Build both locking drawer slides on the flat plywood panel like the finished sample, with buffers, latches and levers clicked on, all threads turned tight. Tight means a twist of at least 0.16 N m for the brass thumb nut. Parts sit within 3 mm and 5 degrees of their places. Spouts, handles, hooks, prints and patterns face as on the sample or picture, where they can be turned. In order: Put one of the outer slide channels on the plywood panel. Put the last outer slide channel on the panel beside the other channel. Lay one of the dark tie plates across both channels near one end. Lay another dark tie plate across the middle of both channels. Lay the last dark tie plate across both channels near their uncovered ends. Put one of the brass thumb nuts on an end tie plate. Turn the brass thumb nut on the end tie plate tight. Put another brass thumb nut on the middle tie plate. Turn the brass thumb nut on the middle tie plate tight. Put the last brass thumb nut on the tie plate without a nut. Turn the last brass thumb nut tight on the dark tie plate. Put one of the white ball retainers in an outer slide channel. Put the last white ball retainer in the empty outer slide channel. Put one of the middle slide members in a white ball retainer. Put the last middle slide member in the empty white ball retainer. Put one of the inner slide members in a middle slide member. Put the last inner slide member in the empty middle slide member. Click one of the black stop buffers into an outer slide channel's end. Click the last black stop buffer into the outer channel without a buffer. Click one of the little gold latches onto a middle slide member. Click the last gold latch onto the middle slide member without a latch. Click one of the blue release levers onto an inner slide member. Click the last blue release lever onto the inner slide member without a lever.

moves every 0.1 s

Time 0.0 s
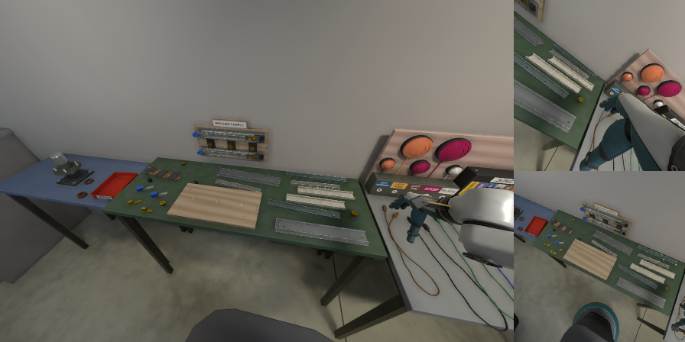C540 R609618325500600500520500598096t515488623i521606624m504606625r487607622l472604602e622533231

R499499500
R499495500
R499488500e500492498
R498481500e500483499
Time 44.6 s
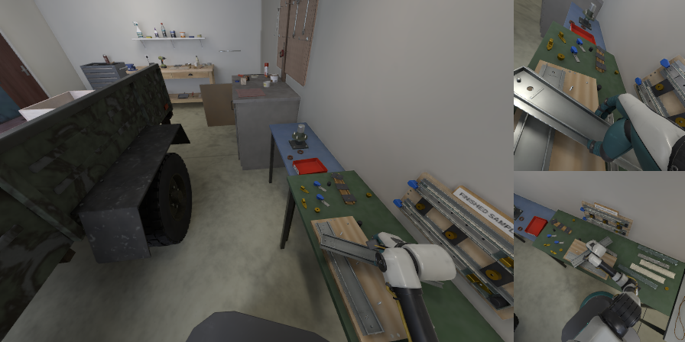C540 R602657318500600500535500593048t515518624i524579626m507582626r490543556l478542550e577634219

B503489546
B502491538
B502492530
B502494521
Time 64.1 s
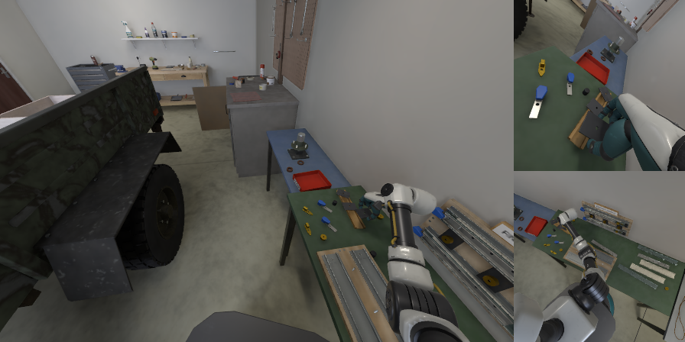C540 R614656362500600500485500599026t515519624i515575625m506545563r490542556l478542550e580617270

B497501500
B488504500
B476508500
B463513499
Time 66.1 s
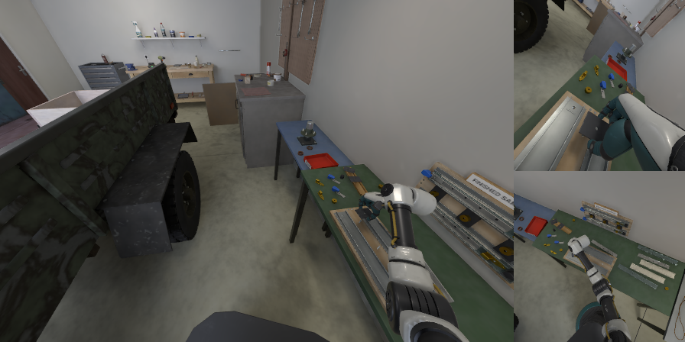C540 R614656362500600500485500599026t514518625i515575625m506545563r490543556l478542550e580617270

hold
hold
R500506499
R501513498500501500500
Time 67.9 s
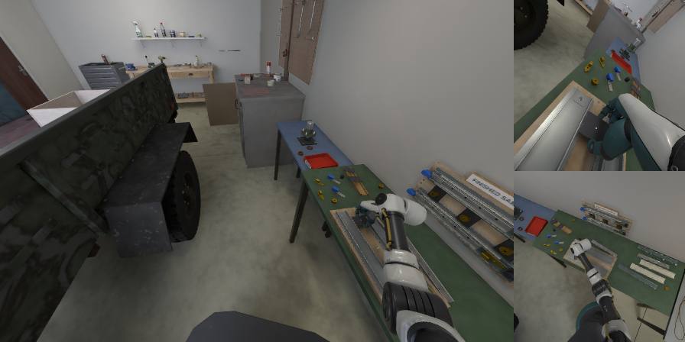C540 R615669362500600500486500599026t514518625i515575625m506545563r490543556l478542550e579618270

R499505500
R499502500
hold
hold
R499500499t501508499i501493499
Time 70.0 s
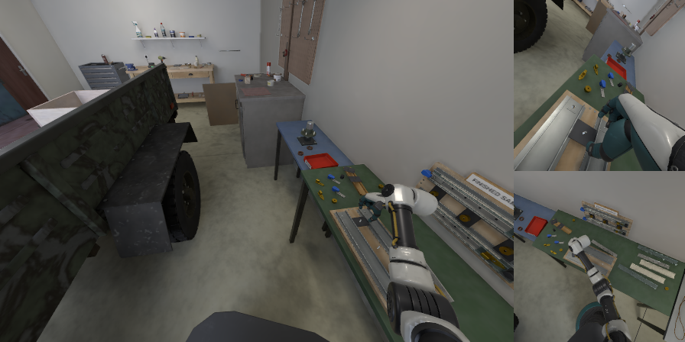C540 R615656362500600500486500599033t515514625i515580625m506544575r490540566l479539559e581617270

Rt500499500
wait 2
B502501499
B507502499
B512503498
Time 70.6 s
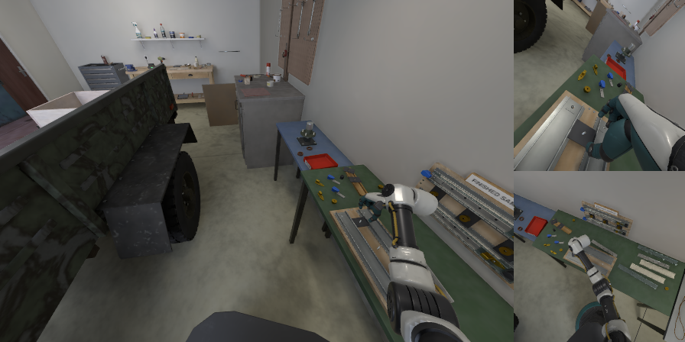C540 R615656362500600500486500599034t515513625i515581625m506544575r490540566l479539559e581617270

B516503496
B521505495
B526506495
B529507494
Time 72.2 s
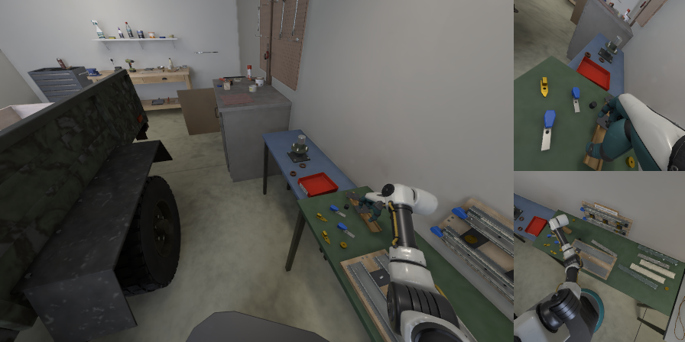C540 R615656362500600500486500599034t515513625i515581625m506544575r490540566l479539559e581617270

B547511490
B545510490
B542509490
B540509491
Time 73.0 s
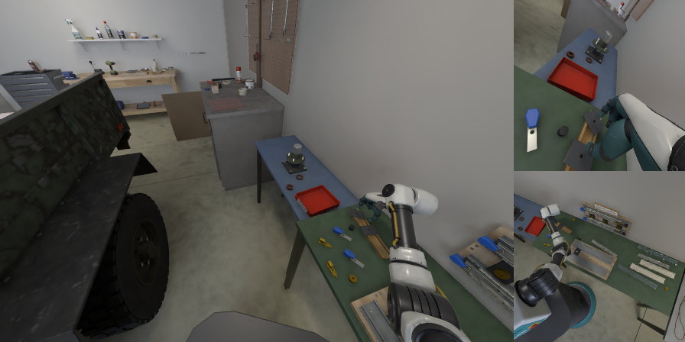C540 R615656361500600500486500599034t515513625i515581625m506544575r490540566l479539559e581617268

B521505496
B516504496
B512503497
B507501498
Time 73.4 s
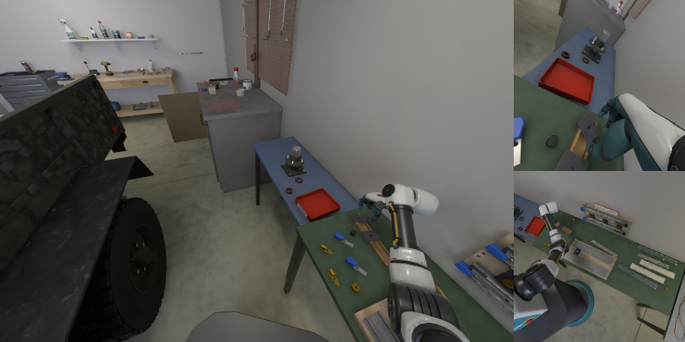C540 R615656361500600500486500599034t515513625i515581625m506544575r490540566l479539559e581617268

hold
hold
hold
hold
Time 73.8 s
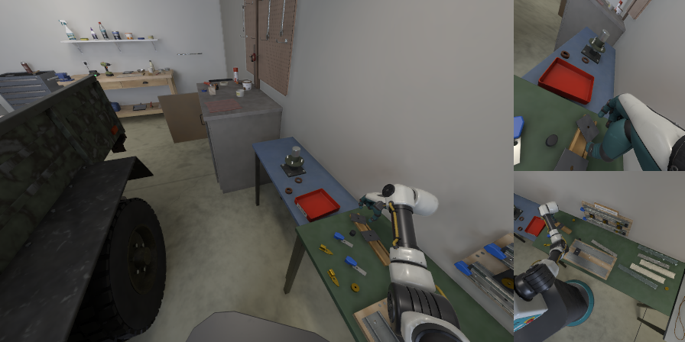C540 R615656361500600500486500599034t515513625i515581625m506544575r490540566l479539559e581617270

hold
hold
hold
hold
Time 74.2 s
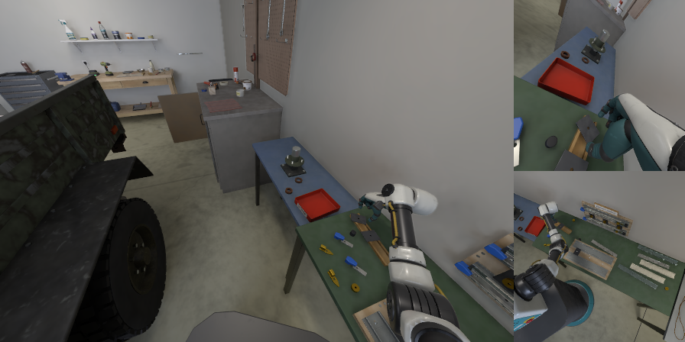C540 R615656362500600500486500599034t515513625i515581625m506544575r490540566l479539559e581617270

hold
R500505506500505500500t500495500i500504500
R501514513500510500500
R501525516500511500500t500496500
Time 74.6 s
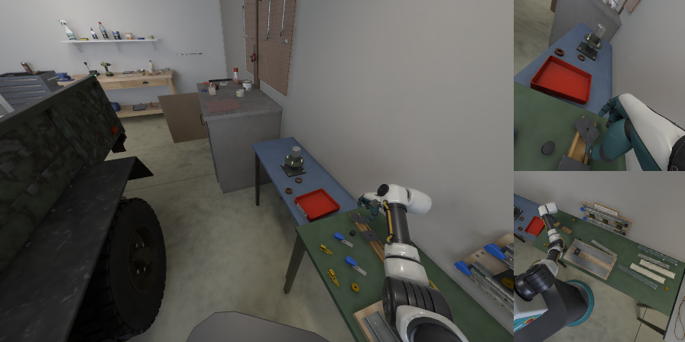C540 R615660365499600500494500600039t515510625i515584625m506544575r490540566l479539559e579616272

R501531512500509499500
R501530506
R500525501
R500516499
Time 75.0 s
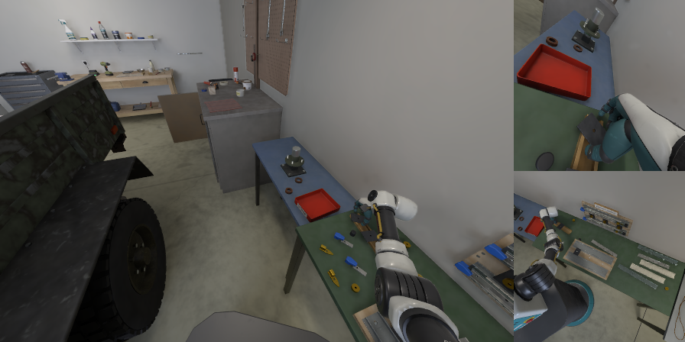C540 R616672367500600500500500600040t515509625i515585625m506544575r490540566l479539559e576614276

R499510499
hold
R498499499500501500500
hold
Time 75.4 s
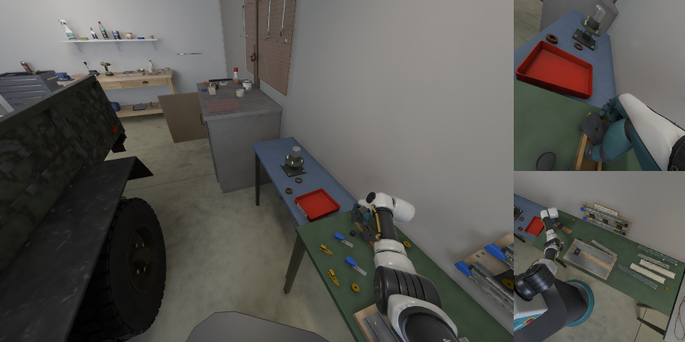C540 R616674368500600500500500600040t515509625i515585625m506544575r490540566l479539559e576614277

hold
hold
R499499499t500505500i500495500
hold
R499498499t500505500i500495500
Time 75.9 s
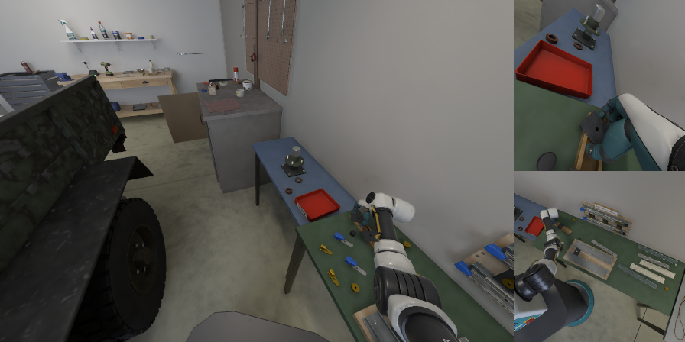C540 R616674368500600500501500600035t515512625i515581625m506544575r490540566l479539559e576614277

Rt500504500i500495500
Ri500495500
Rt500503500i500495500
Rt500501500i500498500
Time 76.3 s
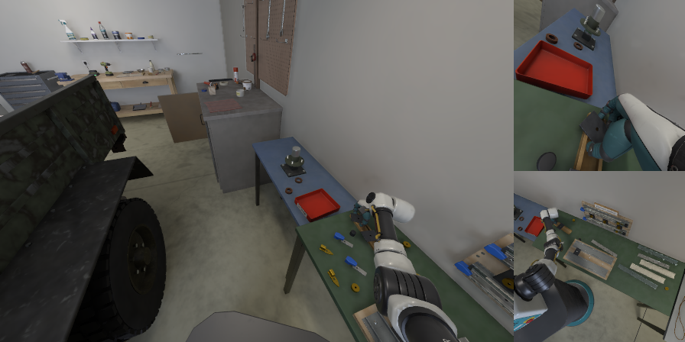C540 R616674368500600500501500600031t515514625i515577625m506544575r490540566l479539559e576614277

Rt500507499i500494499m500500498r500500498l500501499
Rt501513498i501489498m500500497r500500497l500500497
Rt501514498i501487498m500500497l501500497
Rt501515498i501485498m500500497r500500497l501500497
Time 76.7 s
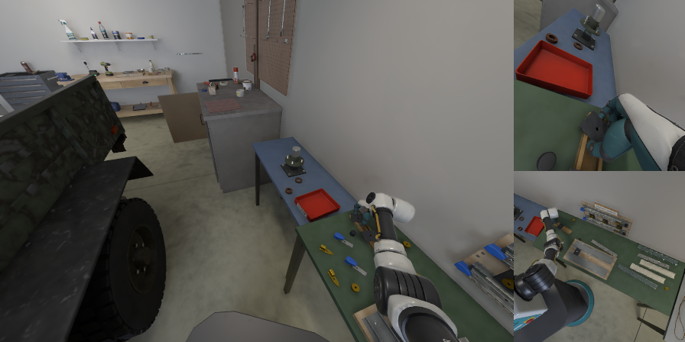C540 R616674367500600500501500600028t515516624i515576625m506544572r490540564l479539557e576614277

R499496499m500500497r500500497l501501497
R499490499t501515498m500500497
R499481499m500500497r500500497l500500498
R498467499m500500497l500500498
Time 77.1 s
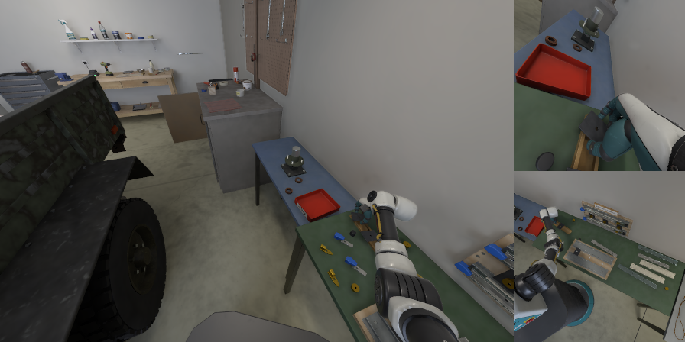C540 R616670367500600500501500600027t515517624i515574625m506544568r490540560l479540554e576614276

R498458496500498500500i502486497m500500497r500501497l500500498
R496460486500491500500
R493470473500482500500m500500497r500501498l500501499
R489484458500473500500
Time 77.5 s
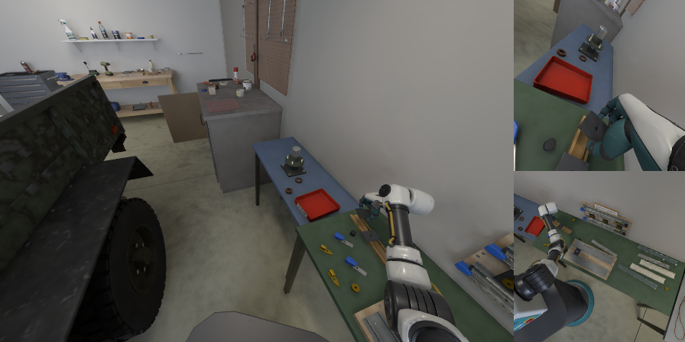C540 R615657361501600500485500599027t515517624i515574625m506544565r490541558l479540552e580617270

R487492448500466500500
R486498442500462501500m500501499r500501499l500501499
R486499442500460501500
R485499442500460501500
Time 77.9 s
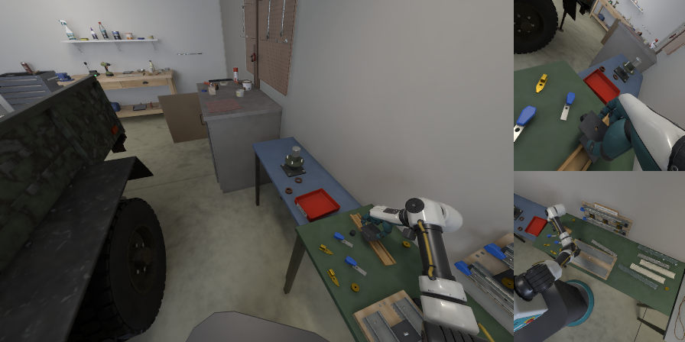C540 R610656342501600500445500584028t515517624i515574625m506545563r490542557l478541551e590621254

R485498443499461501500r499501499
R486498446499464501500
R488498452500468501500
R491499465500477501500
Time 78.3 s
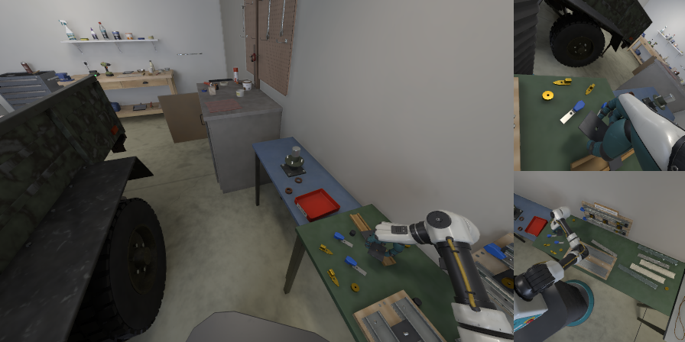C540 R605656322501600501413500549028t515517624i515574625m506545563r490542556l478542551e599619240

R494499478499485501500
R497499490499493501500
hold
R499499499
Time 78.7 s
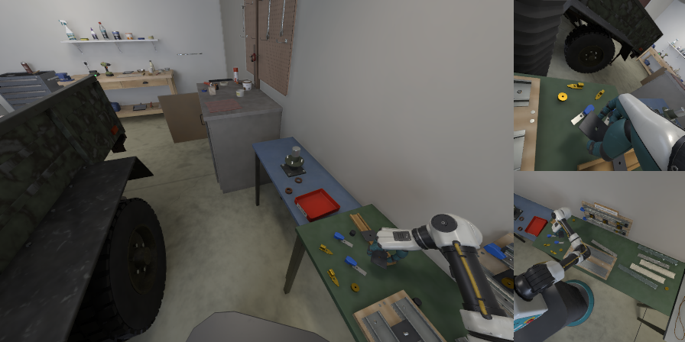C540 R604656316500600500407500537028t515517624i515574625m506545563r490543556l478542551e600618237

hold
hold
B499501497
B497502487
B493504472
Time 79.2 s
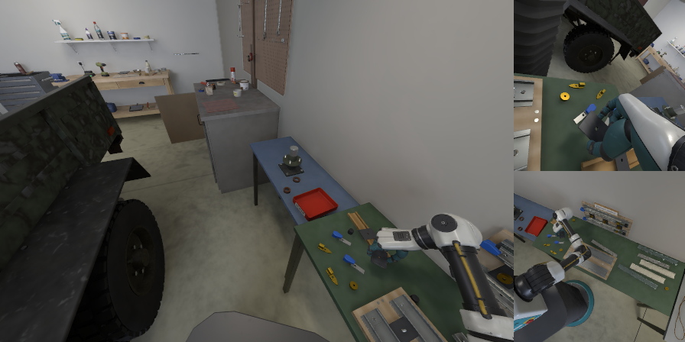C540 R604656316500600500407500537028t515517624i515574625m506545563r490543556l478542551e600618238

B490507458
B487510446
B485511436
B483512430
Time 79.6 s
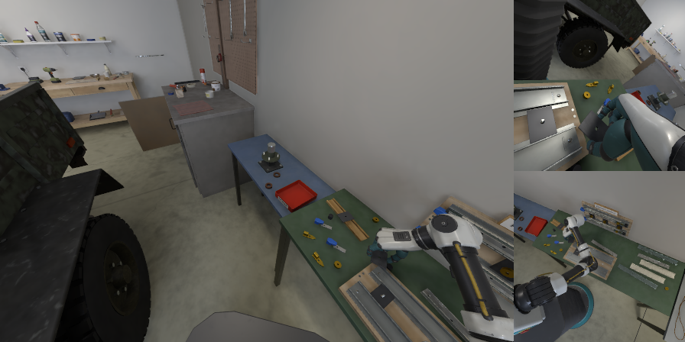C540 R604656316500600500407500537028t515517624i515574625m506545563r490543556l478542551e601618240

B482513427
B482513426
B483512429
B485511435
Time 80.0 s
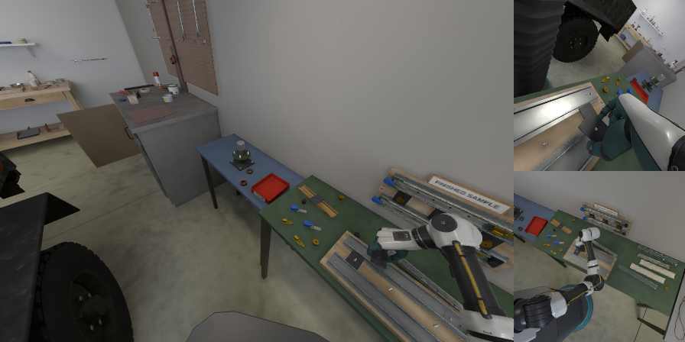C540 R604656316500600500407500537028t515517624i515574625m506545563r490543556l478542551e600618238

B487510444
B489508455
B493505470
B496502484
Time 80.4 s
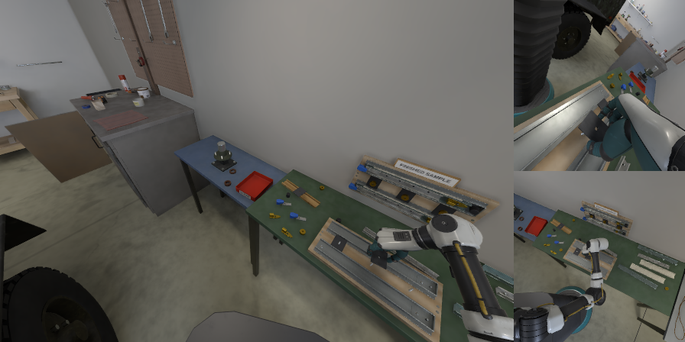C540 R604656317500600500407500537028t515517624i515574625m506545563r490543556l478542551e601618239

hold
hold
hold
hold
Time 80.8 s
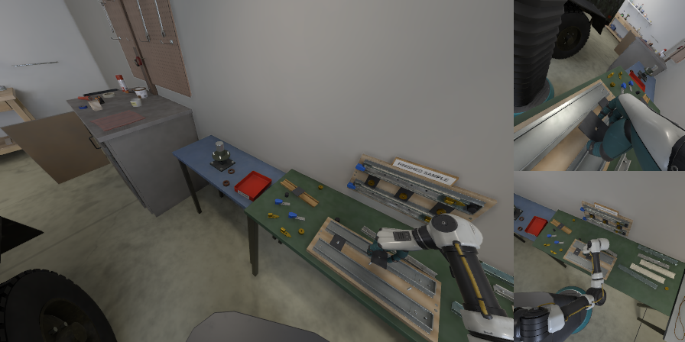C540 R604656316500600500407500537028t515517624i515574625m506545563r490543556l478542551e600618237

hold
hold
hold
hold
R499499500500501500500
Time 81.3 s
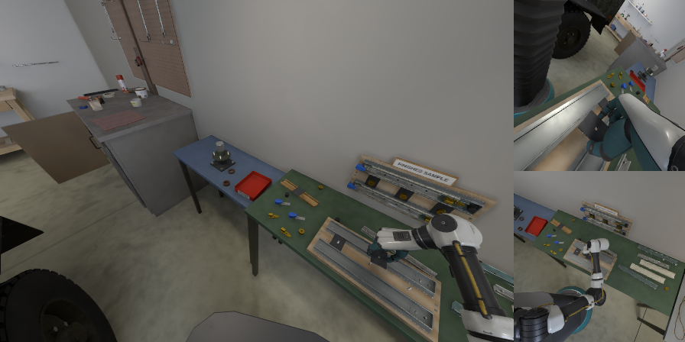C540 R604656316500600500407500537028t515517624i515574625m506545563r490543556l478542551e600618237

R497505501500506500500
R495512502500511500500
R495519502500511499500
R497521501500507499500
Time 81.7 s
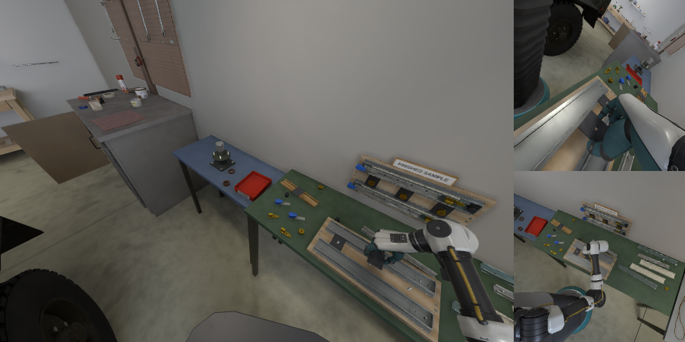C540 R603660317500600500411500545028t515517624i515574625m506545563r490543556l478542551e599620235

R498517501
R499510500500501500500
R499504500
hold
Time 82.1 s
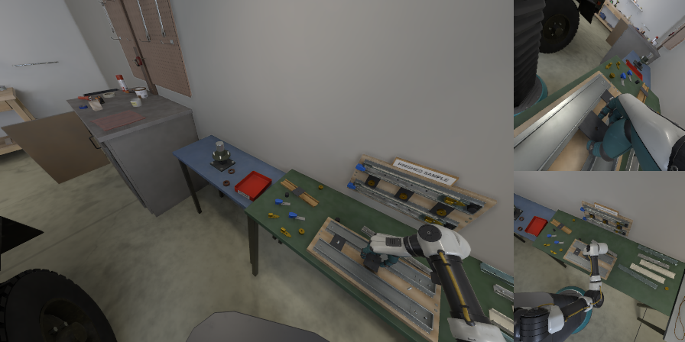C540 R603666317500600500413500549028t515517624i515574625m506545563r490543556l478542551e597622235

hold
hold
R499501500
R499504500
R499507500
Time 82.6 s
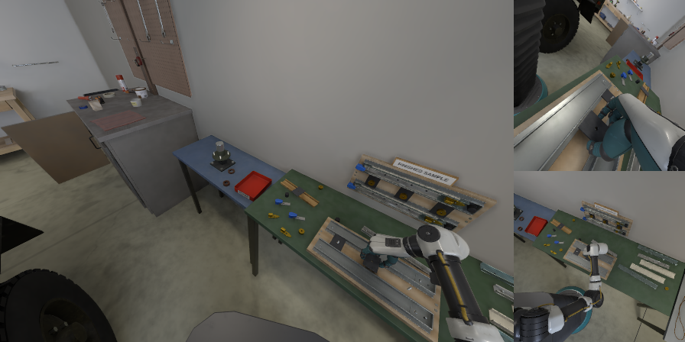C540 R603667317500600500413500549028t515517624i515574625m506545563r490543556l478542551e596622235

R499507500
R499506499
R499504499
R499502499
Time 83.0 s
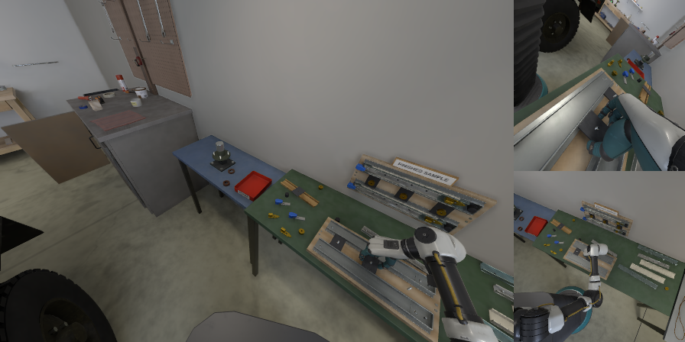C540 R603670317500600500413500549028t515517624i515574625m506545563r490543556l478542551e595623235

R499501500
hold
hold
Rt500511498i501490498
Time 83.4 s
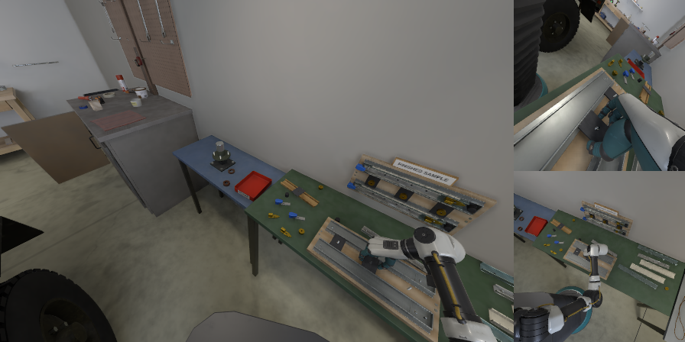C540 R603671317500600500413500549028t515517625i515574625m506545563r490543556l478542551e595623236

Rt500504500i500497500
Rt500496500i499508501
Rt500494500i499510501
Rt500492500i500510500
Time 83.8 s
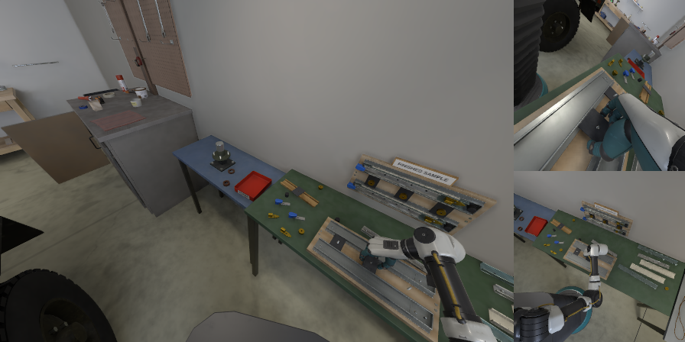C540 R603671317500600500413500549026t515517624i515572625m506545563r490543556l478542551e595623236

Rt500492500i500511500m500499505r500500503l500499504
Rt500496500i500510500m500498507r500499504l500499503
Ri500508500m500498508r500498507l501498506
Ri500505500m500500506r500499504l500499503
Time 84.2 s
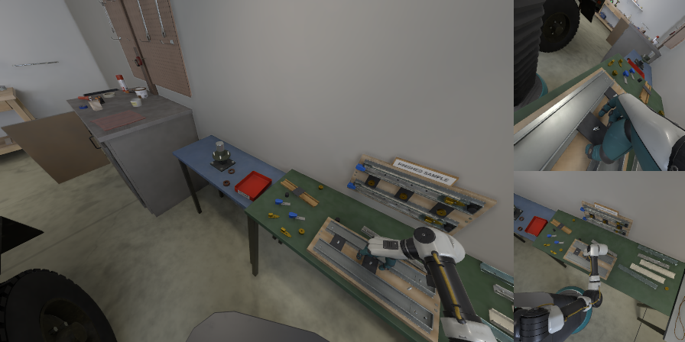C540 R603671317500600500413500549038t515510624i515583625m506543568r490542559l478541554e595623236

Rm500501504r500501503l500500503
R498498500i500501501r500500502l500500502
R498491500i499500501
R499482500t500504500i500495500r500499503l501499502
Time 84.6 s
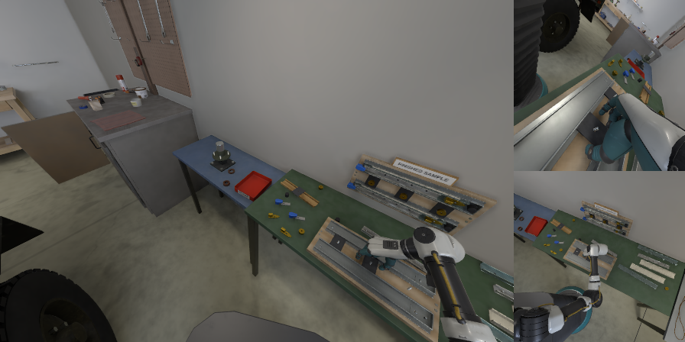C540 R603670317500600500413500549041t515510624i515587626m506544573r490541564l478540558e595623236

R499470499t500510500i500489500m500500498r500499500l501500500
R499464499t501515499i502484499m500500497r500500497l501501497
R499468499t500498500i500501500m500500501r500500501l500500501
R499478500t500493500
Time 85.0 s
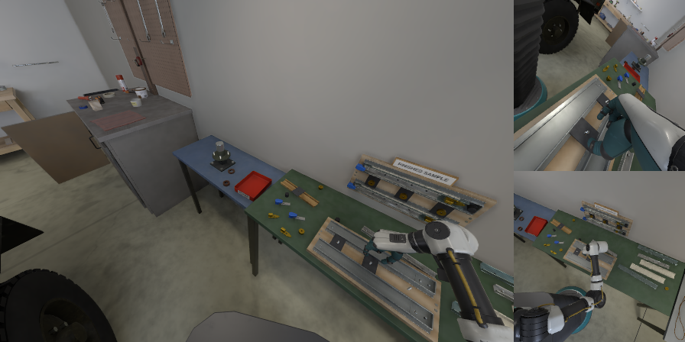C540 R603660317500600500413500549024t515521624i516574625m506544571r490541563l479540557e600619234

R499488500i499508500r500500502
Rr500500501
Rl501500500
hold
hold
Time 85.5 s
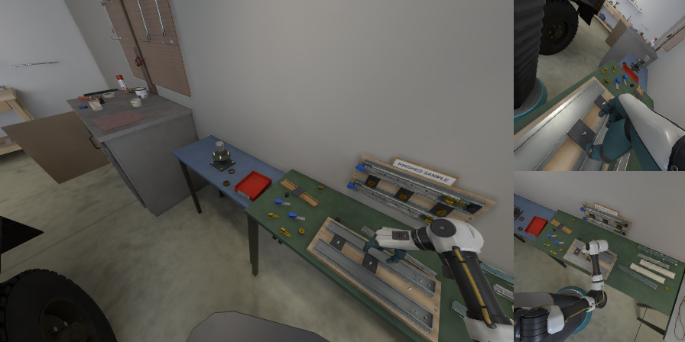C540 R603656317500600500413500549037t515511624i515582625m506544574r490540566l479539560e601618234

hold
R500498509501505500500
R502498519501511500500
R504499534500520500500
R507499545500527500500
